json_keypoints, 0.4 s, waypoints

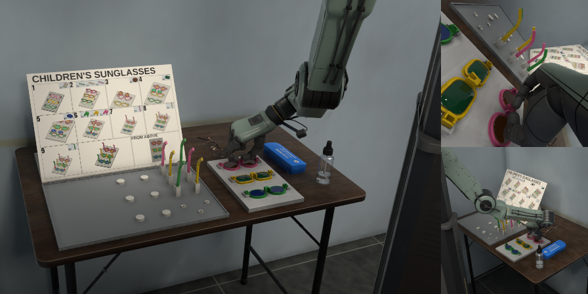R 376 -431 27, 30 -10 -95, 75 64 16, 0, tips 23 41 129, 25 67 131, 8 54 76, -13 51 68. Base. Camera 8 897 722, 27 -86 -43, -94 -33 6
{"arm": {"points": [340.3, -418.6, 140.5, 368.1, -437.4, 24.9, 383.4, -424.2, 28.2], "thumb": [22.6, 40.9, 129.1], "index": [25.4, 67.4, 131.4], "middle": [8.3, 53.6, 76.0], "ring": [-13.5, 51.4, 67.6]}, "base": [0.0, 0.0, 0.000]}

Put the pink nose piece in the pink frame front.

{"arm": {"points": [340.4, -418.7, 138.3, 368.3, -437.4, 22.7, 383.3, -424.5, 26.0], "thumb": [22.6, 41.4, 128.5], "index": [25.4, 66.9, 130.9], "middle": [8.2, 53.1, 76.7], "ring": [-13.5, 50.6, 68.1]}, "base": [0.2, 0.1, 0.000]}
